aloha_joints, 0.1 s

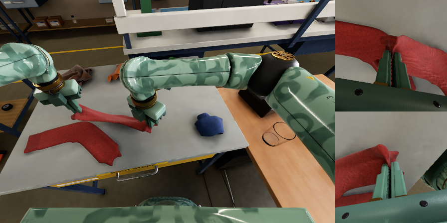R joints 94 2 -91 97 119 -109 165, 401 62 899, -1 -1 -100, -58 -81 1, 3. L joints 89 68 -84 110 118 -105 92, 460 350 901, 0 0 -100, 28 -96 0, 4. Torso joints 272. Base. Head 0 54. Camera 167 -1 1296, 58 0 -81, 0 -100 0
[1.561, 1.190, -1.473, 1.924, 2.057, -1.840, 1.601, 0.04, 1.639, 0.041, -1.592, 1.689, 2.075, -1.902, 2.879, 0.03, 0.272, 0.000, 0.000, 0.000, 0.000, 0.948]

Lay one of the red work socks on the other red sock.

[1.560, 1.191, -1.472, 1.922, 2.056, -1.838, 1.596, 0.02, 1.640, 0.038, -1.593, 1.685, 2.077, -1.903, 2.879, 0.01, 0.272, -0.006, 0.033, 0.000, 0.000, 0.948]
